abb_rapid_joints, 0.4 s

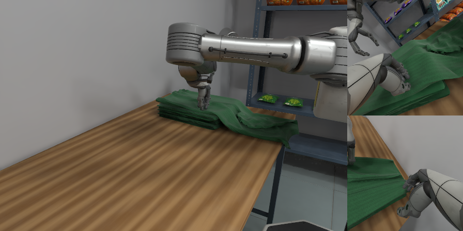R joints 59 57 -48 109 66 -66 26, 698 -186 162, 3 2 -100, 82 58 3, 59, tips 13 14 134, 25 88 135, 7 89 136, -11 89 131. L joints 85 55 -91 116 97 -32 -13, 573 43 78, 0 -4 -100, -10 99 -4, 10, tips 16 -38 134, 24 -64 135, 6 -64 135, -11 -65 131. Torso joints 653. Base. Camera 31 1051 475, 53 -76 -36, -82 -57 0
T_ROB_R: MoveAbsJ [59.4,57.0,-48.3,108.9,65.8,-65.8,26.2], vmax, fine, tool0;
T_ROB_R: g_MoveTo 58.8;
T_ROB_R: Set_thumb [12.5,13.7,134.3];
T_ROB_R: Set_index [25.0,88.4,135.4];
T_ROB_R: Set_middle [6.8,88.9,135.5];
T_ROB_R: Set_ring [-11.3,89.3,131.3];
T_ROB_L: MoveAbsJ [85.2,55.0,-91.3,115.8,96.8,-32.1,-12.6], vmax, fine, tool0;
T_ROB_L: g_MoveTo 9.8;
T_ROB_L: Set_thumb [16.5,-37.7,133.8];
T_ROB_L: Set_index [24.5,-63.7,135.1];
T_ROB_L: Set_middle [6.0,-63.9,134.9];
T_ROB_L: Set_ring [-11.2,-64.5,131.3];
Set_torso [653.4];
Set_base [0.0,0.0,0.0];

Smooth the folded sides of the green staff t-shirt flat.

T_ROB_R: g_MoveTo 59.0;
T_ROB_R: Set_thumb [12.9,14.1,134.3];
T_ROB_R: Set_index [25.0,88.6,135.4];
T_ROB_R: Set_middle [6.7,89.1,135.6];
T_ROB_R: Set_ring [-11.2,89.5,131.4];
T_ROB_L: MoveAbsJ [84.7,56.0,-91.0,116.0,97.6,-32.5,-14.1], vmax, fine, tool0;
T_ROB_L: g_MoveTo 12.4;
T_ROB_L: Set_thumb [15.4,-34.4,134.9];
T_ROB_L: Set_index [24.4,-62.8,134.7];
T_ROB_L: Set_middle [6.8,-63.7,135.6];
T_ROB_L: Set_ring [-11.2,-64.6,131.3];
Set_base [0.2,0.0,0.0];
